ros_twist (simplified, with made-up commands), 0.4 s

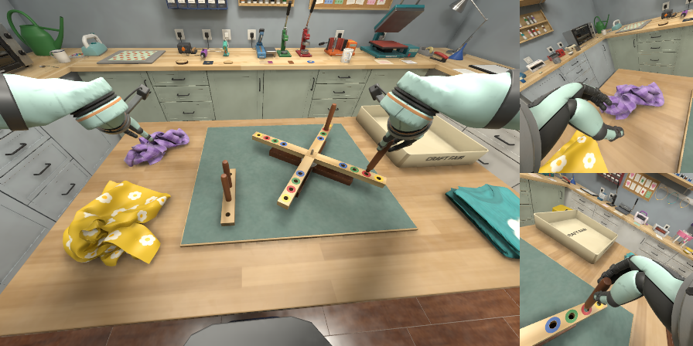R 506 -368 176, 35 2 -94, 5 -100 0, 13, tips 12 26 105, 20 51 106, 6 53 106. L 610 288 165, 39 -22 -90, -50 -86 0, 43, tips 12 -12 105, 20 -67 106, 5 -67 105. Base. Head -5 37. Camera 175 -7 457, 68 -6 -73, -8 -100 1

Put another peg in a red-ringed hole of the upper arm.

right_twist: {linear: {x: -0.007, y: 0.002, z: -0.007}, angular: {x: 0.00, y: 0.00, z: 0.00}}
right_gripper: {position: 0.000}
right_thumb: {thumb_x: 0.000, thumb_y: 0.000, thumb_z: 0.000}
right_index: {index_x: 0.000, index_y: 0.000, index_z: 0.000}
right_middle: {middle_x: 0.000, middle_y: 0.000, middle_z: 0.000}
left_twist: {linear: {x: 0.000, y: 0.000, z: 0.000}, angular: {x: 0.00, y: 0.00, z: 0.00}}
left_gripper: {position: 0.043}
left_thumb: {thumb_x: 0.000, thumb_y: 0.000, thumb_z: 0.000}
left_index: {index_x: 0.000, index_y: 0.000, index_z: 0.000}
left_middle: {middle_x: 0.000, middle_y: 0.000, middle_z: 0.000}
cmd_vel: {linear: {x: 0.000, y: 0.000}, angular: {z: 0.000}}
head: {pan: 0.00, tilt: 0.00}
